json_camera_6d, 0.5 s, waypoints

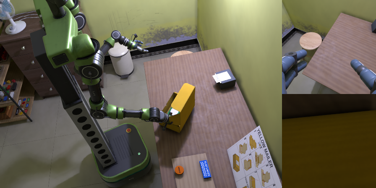R 225 176 1817, 36 10 93, -87 -33 38, 124, tips 0 -71 146, 12 70 146, -12 71 147. L 20 -357 1997, 78 8 62, 44 64 -63, 84, tips 0 51 146, 12 -50 147, -12 -50 147. Base. Camera 2339, -16 -62 -77
{"right": {"position": [0.225, 0.176, 1.817], "rotation": [-0.340, 0.940, 0.030, -0.867, -0.325, 0.378], "gripper": 0.124, "thumb": [0.000, -0.071, 0.146], "index": [0.012, 0.070, 0.146], "middle": [-0.012, 0.071, 0.147]}, "left": {"position": [0.020, -0.357, 1.997], "rotation": [0.453, -0.764, -0.459, 0.438, 0.640, -0.631], "gripper": 0.084, "thumb": [0.000, 0.051, 0.146], "index": [0.012, -0.050, 0.147], "middle": [-0.012, -0.050, 0.147]}, "base": [0.000, 0.000, 0.000]}

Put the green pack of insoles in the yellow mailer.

{"right": {"position": [0.216, 0.189, 1.821], "rotation": [-0.223, 0.889, -0.401, -0.961, -0.130, 0.246], "gripper": 0.126, "thumb": [0.000, -0.089, 0.137], "index": [0.012, 0.088, 0.138], "middle": [-0.012, 0.083, 0.142]}, "left": {"position": [0.020, -0.358, 1.997], "rotation": [0.454, -0.764, -0.460, 0.438, 0.640, -0.631], "gripper": 0.084, "thumb": [0.000, 0.051, 0.146], "index": [0.012, -0.050, 0.147], "middle": [-0.012, -0.050, 0.147]}, "base": [0.000, 0.000, 0.000]}
